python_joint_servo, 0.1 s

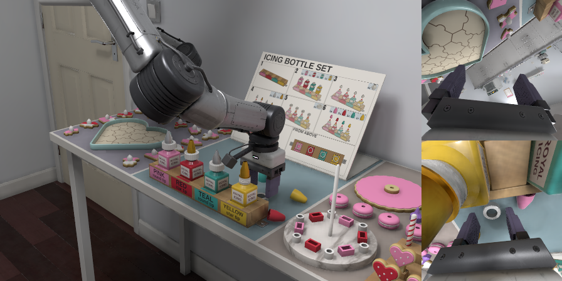R joints 37 34 -78 86 -133 69 7, 425 -188 41, 0 0 -100, -75 66 0, 52. L joints -21 45 -30 122 75 -80 34, 114 180 140, -50 -59 -64, 19 -79 59, 94. Torso joints 691. Base. Camera 363 -1196 570, -6 92 -38, 100 6 0
right.servo_j([0.644, 0.598, -1.369, 1.509, -2.329, 1.203, 0.124])
right.gripper.move(0.052)
left.servo_j([-0.372, 0.793, -0.530, 2.129, 1.307, -1.391, 0.588])
left.gripper.move(0.094)
torso.move(0.691)
base.move(0.000, 0.000, 0.000)

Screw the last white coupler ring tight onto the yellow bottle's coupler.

right.servo_j([0.637, 0.585, -1.371, 1.482, -2.334, 1.187, 0.119])
left.servo_j([-0.373, 0.794, -0.529, 2.130, 1.308, -1.391, 0.588])
